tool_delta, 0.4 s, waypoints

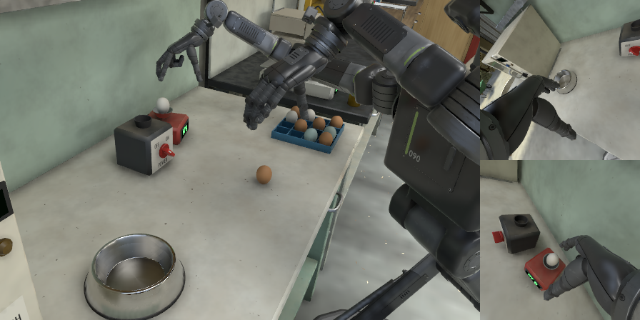R -151 420 1177, 0 98 -21, -97 -5 -25, 96, tips 15 -12 123, 23 106 124, 6 106 125, -10 40 66, -22 39 60. L 96 313 700, 0 100 0, 94 0 34, 96, tips 15 12 123, 21 -106 124, 4 -106 125, -13 -107 122, -28 -104 102. Camera 613, 4 51 86, 100 -8 0

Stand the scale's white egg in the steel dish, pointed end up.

R504543499504488493500t500500500i499500500m499500500r500500500l500500500 L500500500500500500500
